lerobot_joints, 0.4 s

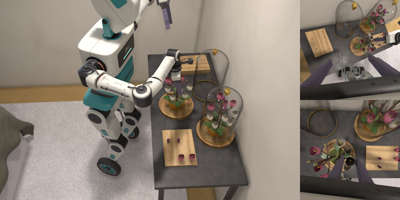R joints 93 13 -87 97 -98 89 -112, 456 20 233, 20 6 -98, 28 -96 0, 39. L joints 117 91 -59 126 126 -109 63, 281 325 445, 33 -27 -90, 18 -92 34, 128. Torso joints 385. Base. Camera 677 -1008 1336, -24 61 -75, 93 36 -1
{"right_j1.pos": 93.1, "right_j2.pos": 12.8, "right_j3.pos": -86.9, "right_j4.pos": 97.3, "right_j5.pos": -97.9, "right_j6.pos": 89.1, "right_j7.pos": -111.5, "right_grip.pos": 31, "left_j1.pos": 116.7, "left_j2.pos": 90.8, "left_j3.pos": -59.3, "left_j4.pos": 126.0, "left_j5.pos": 126.3, "left_j6.pos": -108.5, "left_j7.pos": 63.2, "left_grip.pos": 100, "t1.pos": 384.7, "forward.pos": 0.0, "left.pos": 0.0, "turn_left.pos": 0.0}

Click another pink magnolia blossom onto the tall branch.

{"right_j1.pos": 94.4, "right_j2.pos": 12.7, "right_j3.pos": -85.8, "right_j4.pos": 96.9, "right_j5.pos": -96.5, "right_j6.pos": 90.3, "right_j7.pos": -111.9, "right_grip.pos": 31, "left_j1.pos": 116.6, "left_j2.pos": 90.9, "left_j3.pos": -59.3, "left_j4.pos": 126.1, "left_j5.pos": 126.3, "left_j6.pos": -108.5, "left_j7.pos": 63.2, "left_grip.pos": 100, "t1.pos": 385.0, "forward.pos": 0.0, "left.pos": 0.0, "turn_left.pos": 0.0}
